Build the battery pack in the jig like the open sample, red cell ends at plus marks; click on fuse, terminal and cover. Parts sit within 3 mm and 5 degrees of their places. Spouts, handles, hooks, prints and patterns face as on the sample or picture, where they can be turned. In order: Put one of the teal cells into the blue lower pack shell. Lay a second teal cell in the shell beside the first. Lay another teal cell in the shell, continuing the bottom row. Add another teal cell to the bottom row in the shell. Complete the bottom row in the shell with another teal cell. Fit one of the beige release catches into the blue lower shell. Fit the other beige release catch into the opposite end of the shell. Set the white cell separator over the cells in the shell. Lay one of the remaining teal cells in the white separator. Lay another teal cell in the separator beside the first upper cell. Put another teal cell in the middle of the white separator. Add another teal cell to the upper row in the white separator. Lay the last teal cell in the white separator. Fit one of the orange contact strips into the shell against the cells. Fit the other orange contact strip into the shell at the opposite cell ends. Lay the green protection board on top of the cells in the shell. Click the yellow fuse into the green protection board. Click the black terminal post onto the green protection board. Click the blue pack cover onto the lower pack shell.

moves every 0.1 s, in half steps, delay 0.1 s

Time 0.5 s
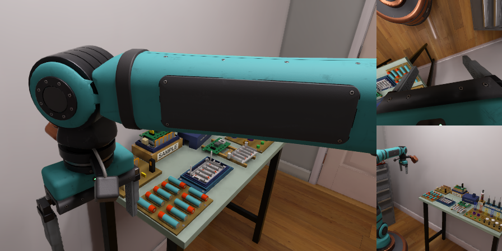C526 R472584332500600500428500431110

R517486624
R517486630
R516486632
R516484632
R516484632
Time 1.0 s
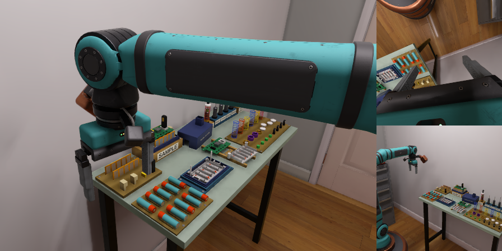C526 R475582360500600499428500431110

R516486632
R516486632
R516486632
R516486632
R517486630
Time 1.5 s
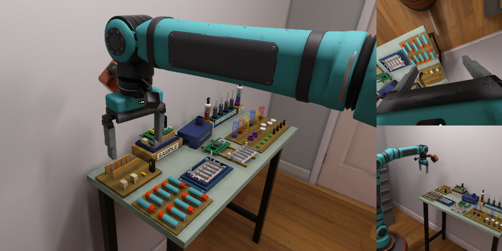C526 R478579388500600499428500431110

R517486626
R514486609
R512490587
R508492557
hold
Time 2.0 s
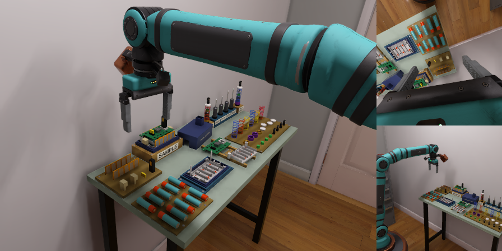C526 R481577410500600499428500431110

R503496508
hold
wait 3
R502496496
hold
hold
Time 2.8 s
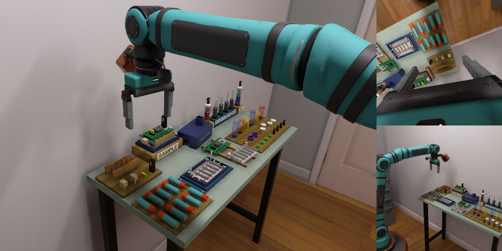C526 R481577411500600500428500431110

hold
R502500498500502500464
R510512497500512500500
R520530495500526500500
R538556495500548502500
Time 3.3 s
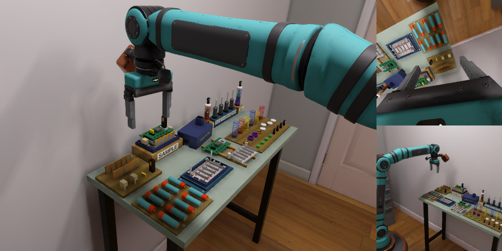C526 R482578411500600500425500434076

R551578492500564502500
R561594490500578500500
R565602489500582500500
R567604491500586498500
R567604489500586500500
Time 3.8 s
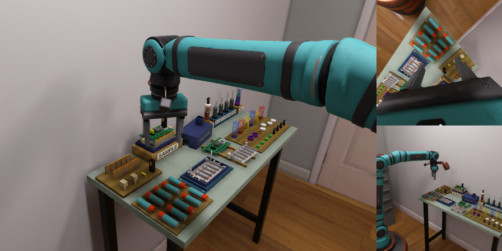C526 R493597410499600499402499479074

R567604489500586498500
R565606489500584500500
R563604491502580498500
R559600492500574498500
R545582493500556498500
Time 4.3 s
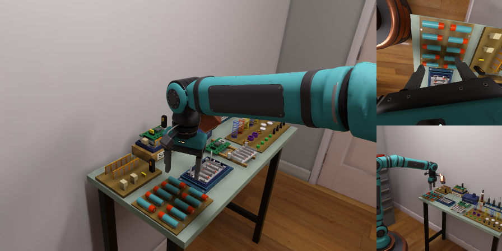C526 R507620408499600500409500541074

R531562494500540500500
R516534495
R508514497
hold
hold
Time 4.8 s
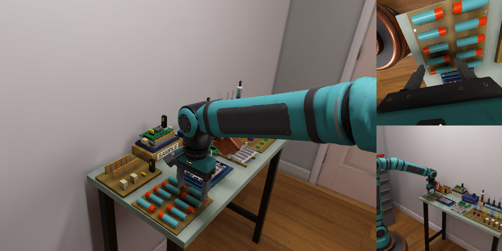C526 R512631407499600500421500561074

R500498498500500500500
R500500498
R500510498
R502520498
R502526498500500498500
R502524500
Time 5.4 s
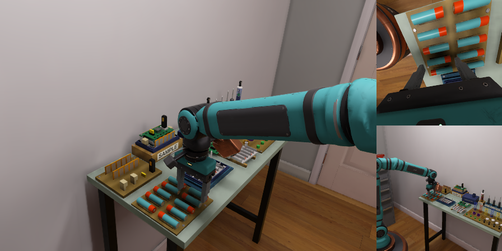C526 R512633407500600500421500561074

R500514500
R500506498
hold
hold
hold
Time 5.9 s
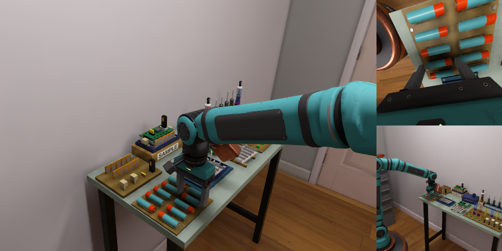C526 R512636407500600500421500561074

R502498500500500500487
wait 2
R500498498
R500496498
R500482498500500500497
R504462502
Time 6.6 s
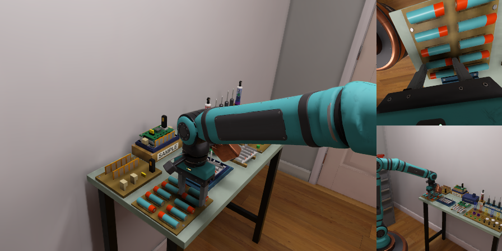C526 R512636407500600500421501561063

R513442521
R523432546
R535442575
R543458595
R548478606
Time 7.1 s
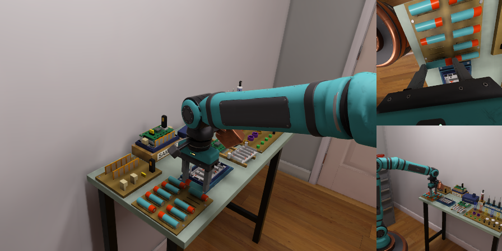C526 R516625415500600500421501561063

R550492610
R552502610
R550508610502500500500
R548518606
R545528596
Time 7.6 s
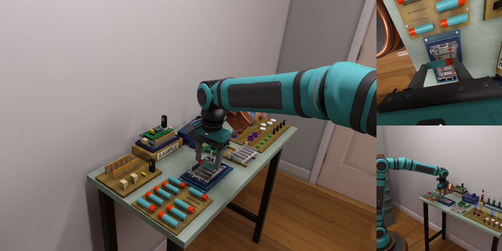C526 R527624440500600499421501561063

R533536571
R521536544
R509526519
hold
hold
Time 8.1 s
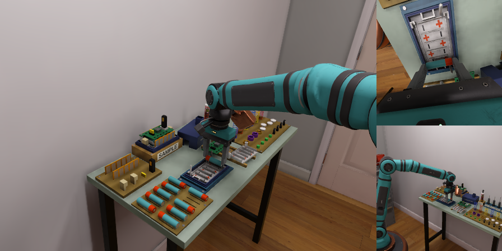C526 R532631452500600500421500561063

hold
hold
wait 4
R500500498506500506500
R500504498511500511500
R500506496513500513500
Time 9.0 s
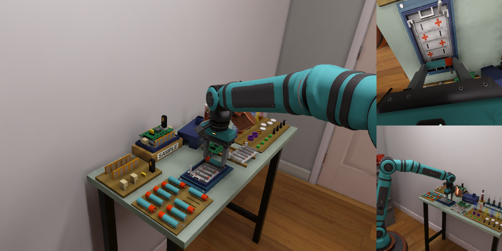C526 R532632452497600502421496561063

R500508496509500511500
R500506496504500504500
R502504498498500498500
R502504498493500489500
R500506498489500485500
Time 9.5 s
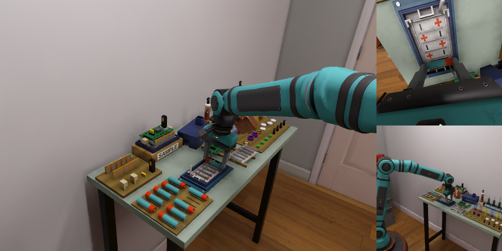C526 R532634452495600505421493561063

R498504498491500487500
hold
hold
hold
R500496498500500500511
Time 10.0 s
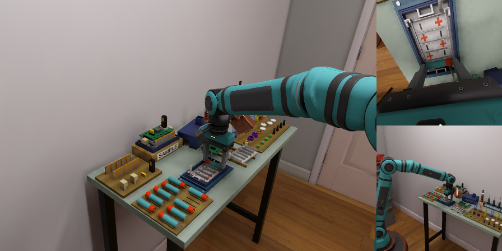C526 R532635452501600500421500561063

hold
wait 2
R500490498
R500474498
R487460487
R462454467
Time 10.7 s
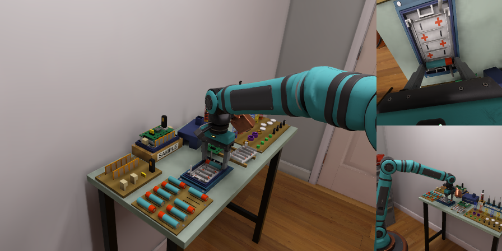C526 R532633452501600500421500561074

R436460447
R419474432500502500500
R411486427
R409496423
R409502425
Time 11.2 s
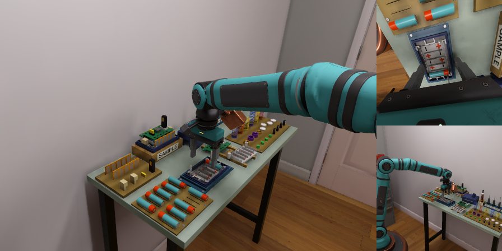C526 R518627440501600501421500562074

R413510427498500502500
R426518438
R447526454
R470524474
R487514487
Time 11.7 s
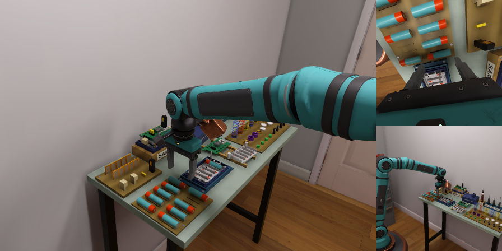C526 R502630427501600500422501562074

hold
hold
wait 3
R502498500
hold
hold
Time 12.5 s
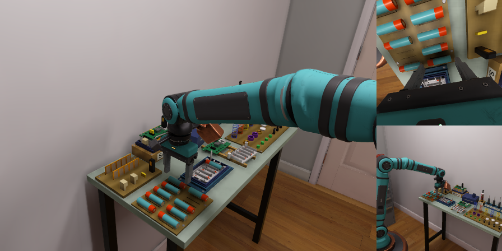C526 R501632426500600500422500562074

hold
R500508498
R500516498
R502522498
R502518498
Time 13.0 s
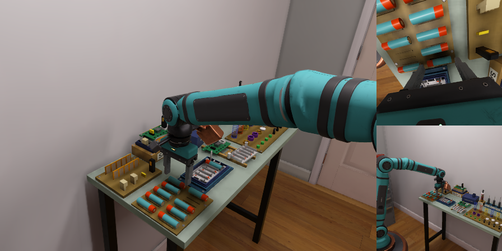C526 R501634427500600500422500562074

R502510498
hold
hold
hold
R500496498502500500486
hold
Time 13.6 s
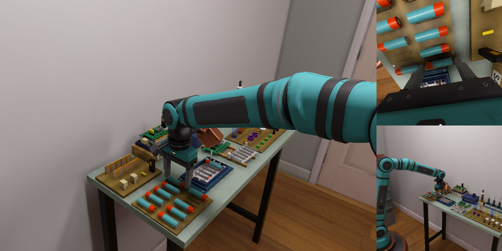C526 R501636427500600500422500562073

hold
hold
R500488500
R500470500
R506440502
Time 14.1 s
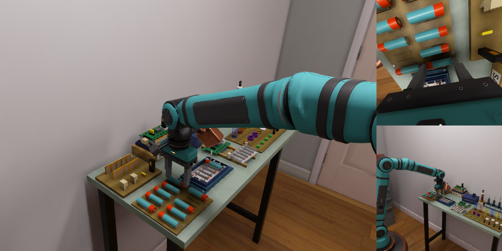C526 R501634427500600500422500562063

R517412509
R540408525
R567426547
R588460565
R601490574
